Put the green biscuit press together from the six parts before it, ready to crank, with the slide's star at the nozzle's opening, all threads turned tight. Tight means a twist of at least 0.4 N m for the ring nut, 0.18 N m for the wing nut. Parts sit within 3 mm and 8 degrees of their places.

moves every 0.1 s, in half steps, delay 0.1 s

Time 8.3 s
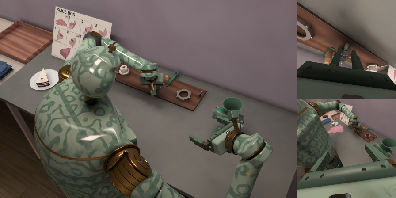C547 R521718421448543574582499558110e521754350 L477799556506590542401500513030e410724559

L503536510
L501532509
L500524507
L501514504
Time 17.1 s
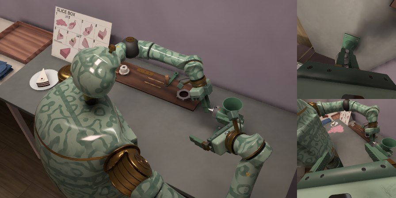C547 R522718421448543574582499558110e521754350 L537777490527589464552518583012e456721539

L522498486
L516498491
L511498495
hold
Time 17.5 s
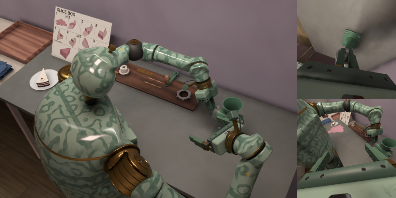C547 R522718421448543574582499558110e521754350 L541777487527589464552518583012e459722535

hold
hold
L500500500500500500510
L500498500500500500507
hold
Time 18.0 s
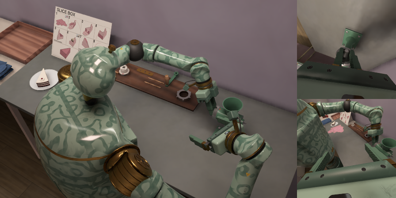C547 R521718421448543574582499558110e521754350 L541777487527589463552518583021e459722535

hold
hold
hold
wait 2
L489492508
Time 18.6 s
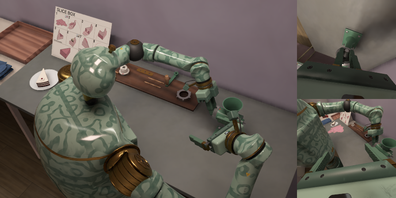C547 R522718421448543574582499558110e521754350 L542777487527589463552518583019e459722535

L479484515
L472480520501496502500
L474482521502490506538
L476488522505482511500
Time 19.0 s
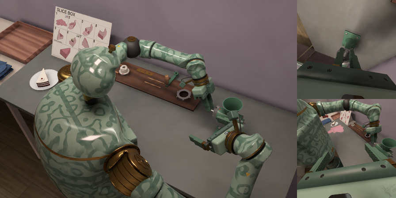C547 R521718421448543574582499558110e521754350 L537773491527590465549518585034e455719540

L481496521508474514500
L482500520509468516500
L482500523509466516500
L479500525510466517500
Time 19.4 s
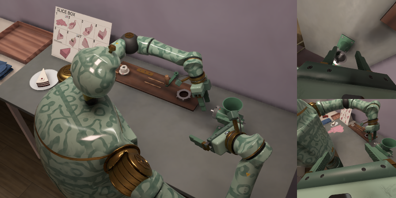C547 R522718421448543574582499558110e521754350 L533773496524594476526517595057e454715541

L479500525509466516500
L477502526509466513500
L475502530509468513500
L472502533509466513500
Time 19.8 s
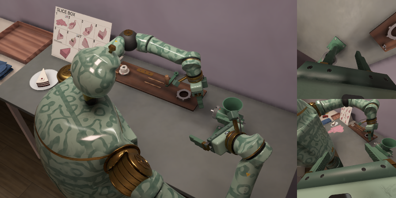C547 R522718421448543574582499558110e521754350 L528774502518598488500512599057e453712542

L468502535511466512500
L467502536511466509500
L465504537511466509500
L465504540511466509500
